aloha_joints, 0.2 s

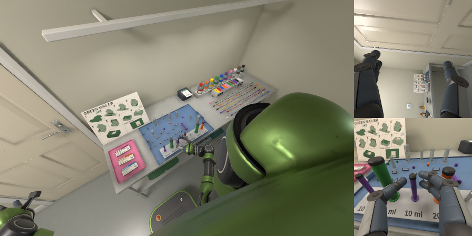R joints 47 -18 90 80 -93 -12, 449 -290 90, 97 14 -19, 15 -99 0, 24, tips 0 -21 145, 12 20 147, -12 20 147. L joints 34 -12 142 0 -80 0, 467 483 388, 83 56 0, 0 0 -100, 126, tips 0 75 145, 12 -74 147, -12 -74 147. Torso joints 750. Base. Head -33 52. Camera 95 -41 899, 52 -34 -78, -55 -84 0
[0.599, -0.215, 2.487, 0.005, -1.399, -0.003, 1.00, 0.000, 0.075, 0.145, 0.012, -0.074, 0.147, -0.012, -0.074, 0.147, 0.816, -0.311, 1.570, 1.401, -1.618, -0.204, 0.19, 0.000, -0.021, 0.145, 0.012, 0.020, 0.147, -0.012, 0.020, 0.147, 0.750, 0.000, 0.000, 0.000, -0.579, 0.901]

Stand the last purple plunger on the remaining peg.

[0.598, -0.214, 2.487, 0.004, -1.400, -0.003, 1.00, 0.000, 0.075, 0.145, 0.012, -0.074, 0.147, -0.012, -0.074, 0.147, 0.772, -0.353, 1.853, 1.268, -1.609, 0.185, 0.20, 0.000, -0.022, 0.145, 0.012, 0.020, 0.147, -0.012, 0.021, 0.147, 0.750, 0.000, 0.000, 0.000, -0.579, 0.901]
